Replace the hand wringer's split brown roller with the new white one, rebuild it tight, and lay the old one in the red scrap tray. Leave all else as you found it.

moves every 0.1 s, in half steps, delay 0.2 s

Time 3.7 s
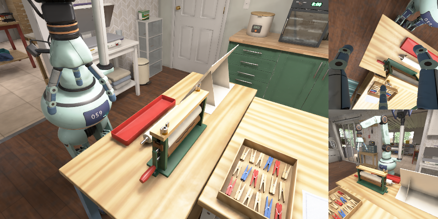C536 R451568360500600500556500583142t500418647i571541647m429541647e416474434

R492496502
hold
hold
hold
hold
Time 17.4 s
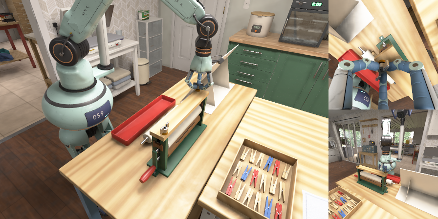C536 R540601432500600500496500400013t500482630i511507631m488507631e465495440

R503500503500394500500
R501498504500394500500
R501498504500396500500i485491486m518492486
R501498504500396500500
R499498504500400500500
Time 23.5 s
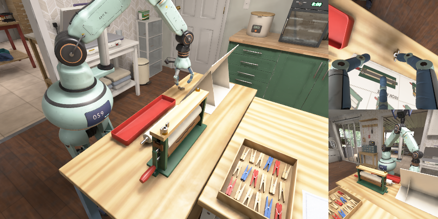C536 R528627502501600501567499574071t500457646i537522646m462522646e471504474

R478454405498564502500t500499500
R480456406500562502500
R479458404500564502500
R479462402498564500500
R479464400498564500500
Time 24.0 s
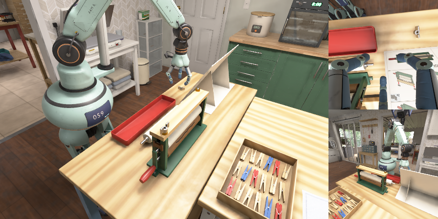C536 R522614476500600501597500523071t500457646i537522646m462522646e461491458

R477464403498562502500
R479464400498562502500
R479466400498562500500
R479468400498562500500
R477470403498560502500
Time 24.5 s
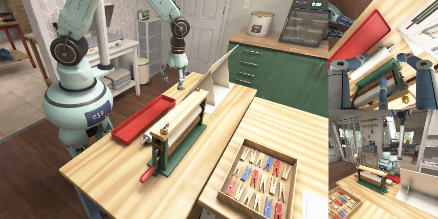C536 R516604448500600501593500464071t500456646i537522646m462522646e450484446

R479472400498560502500
R478472398498560500500
R478472398498560500500
R478472398498560500500
R479476400498558500500
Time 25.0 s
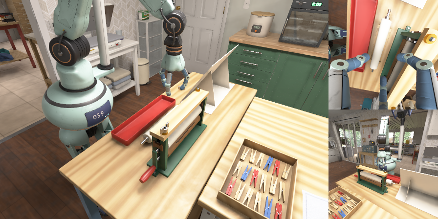C536 R510596421500600501558501419071t500456646i537522646m462522646e443481438

R478478398498556500500
R476480399498556500500
R478480398498554500500
R478482396498552502500
R478486396498548502500
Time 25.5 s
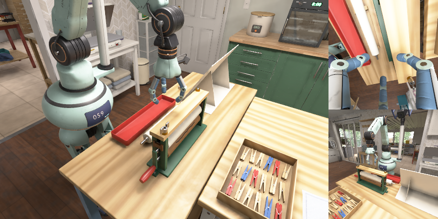C536 R504590393501600501508501400071t500456646i537522646m462522646e439481430

R478490396498544500500
R478494398498538500500
R480502406498526500500
R483512420498516500500
R488526445
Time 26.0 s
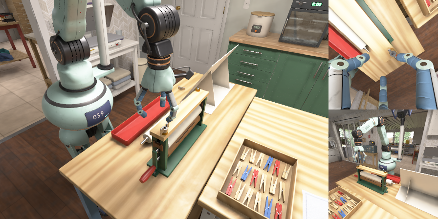C536 R498588365500600501470501405071t500456646i537522646m462522646e441486418

R494536471
R497534488
R500526498
R500522500
R500518500
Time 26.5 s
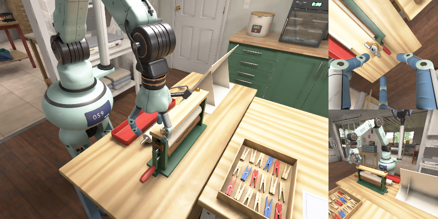C536 R496595357500600501467500406071t500456646i537522646m462522646e444490412

R500510500
hold
hold
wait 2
R496500482
R496500464
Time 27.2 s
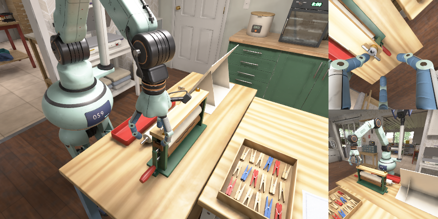C536 R496598357500600500467500406071t500456646i537522646m462522646e444491411

R510500459
R528500469
R540498487
R546500504
R538500525500502500500
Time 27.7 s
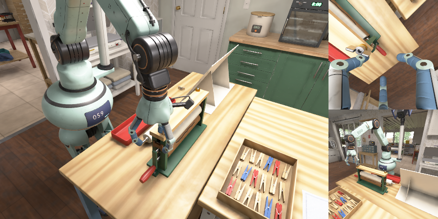C536 R499598349500600501467500405071t500456646i537522646m462522646e448496406

R523502540
R499500545t500497501
R478500541
R464498524t500497501
R456500503
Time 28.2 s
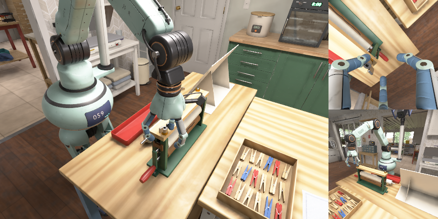C536 R504598357500600500467500406070t500458646i537522646m462522646e448493411

R461500482
R472498467
R491500459t500502499
R511500457t500503499
R530500469t500505499
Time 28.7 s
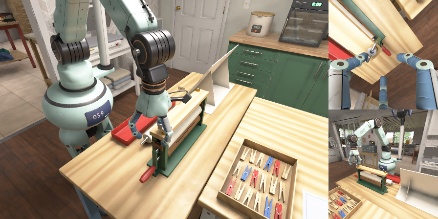C536 R495597353500600501467501406074t500452647i537522646m462522646e445492409

R546498484t500505499
R546500506
R538502527
R519500541t500498501
R499500545t500496501
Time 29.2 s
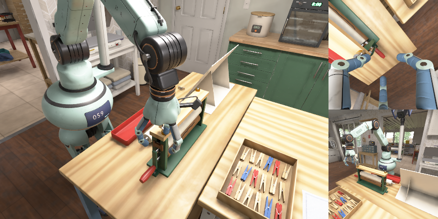C536 R505597351500600501467501406068t500460645i537522646m462522646e450496407

R477500538
R462500524t500496500
R456500503t500496500
R459498482
R474498465
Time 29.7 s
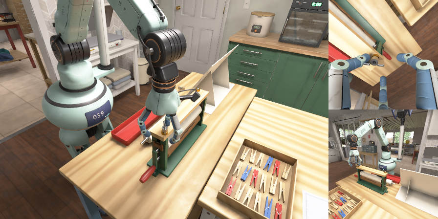C536 R500597359500600500466500406072t500456646i537522646m462522646e445491412

R493500457t500502500
R516500458t500504500
R532500469t500506500
R546500486t500505500
R549502508
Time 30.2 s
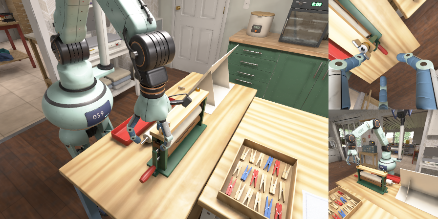C536 R497597350500600501467501405073t500454646i537522646m462522646e446495407

R537500529
R517500541
R496500546t500497500
R477500538t500496500
R463500520
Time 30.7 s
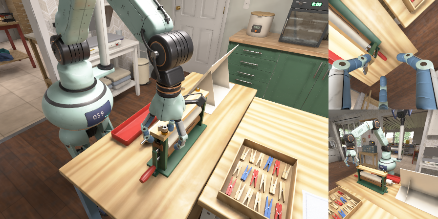C536 R505597355500600501467500406069t500460646i537522646m462522646e449494410

R455500501t500497501
R461498482
R474498465
R495500458
R514500458t500503499
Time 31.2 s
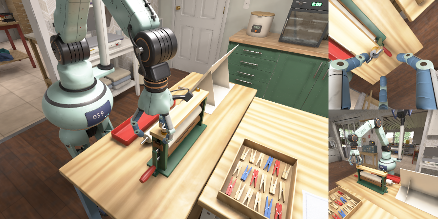C536 R496597356500600500467501406073t500453647i537522646m462522646e444491410

R533500471t500505499
R546500486
R545502511
R537500529
R517500541
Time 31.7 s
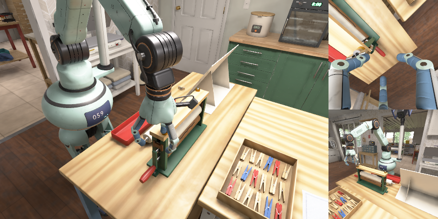C536 R502597349500600501467501406069t500459646i537522646m462522646e449496406

R496500546t500497500
R475500536t500496500
R462500522
R457498499t500497501
R462498486
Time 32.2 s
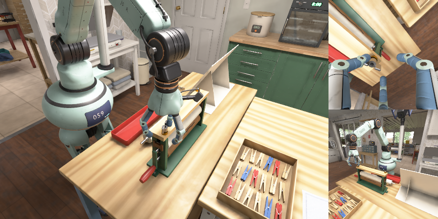C536 R502597359500600500466500406071t500457646i537522646m462522646e446491412

R486500501
R514502526t500499500i496497494m505497494
R531506532t500499500
R536508527i497498494m504498494
R530508516i497498494m503498494
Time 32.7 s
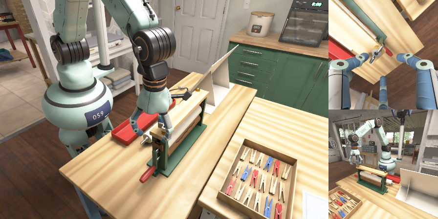C536 R498597361500600501467500406068t500453647i534520643m466520643e445490413

R518506508t500507499i494497499m505497499
Rt500505498i498499497m502499497
R502500502t500509492
Rt500504494m499501498
Rt500503495
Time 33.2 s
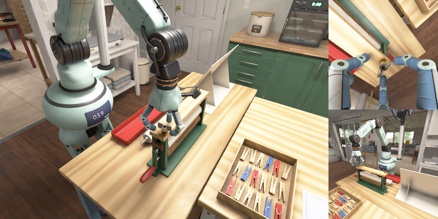C536 R504598364500600501467500406056t500459645i529517637m471517637e448491414

Rt500505496i498499499m502499499
Rt500509497i490494496m510494496
Rt500500499i495497497m505497497
R500502498500504500500t500509496i492496499m508495499
R500506498500510500500i489494500m510494500
